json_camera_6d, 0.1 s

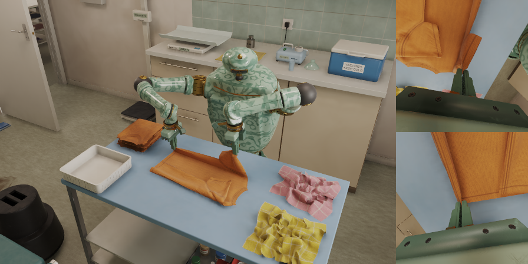R -119 72 1718, 7 81 59, -55 52 -65, 3. L 167 85 1529, 10 83 55, 47 -53 71, 4. Base. Camera 1001, -2 -85 -52
{"right": {"position": [-0.119, 0.072, 1.718], "rotation": [0.834, 0.274, -0.479, -0.548, 0.522, -0.654], "gripper": 0.003}, "left": {"position": [0.167, 0.085, 1.529], "rotation": [-0.878, -0.189, 0.440, 0.469, -0.525, 0.710], "gripper": 0.004}, "base": [0.000, 0.000, 0.000]}

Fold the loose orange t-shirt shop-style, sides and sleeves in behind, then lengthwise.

{"right": {"position": [-0.123, 0.073, 1.712], "rotation": [0.834, 0.269, -0.482, -0.544, 0.554, -0.630], "gripper": 0.004}, "left": {"position": [0.155, 0.092, 1.512], "rotation": [-0.847, -0.220, 0.484, 0.521, -0.526, 0.672], "gripper": 0.003}, "base": [0.000, 0.000, 0.000]}
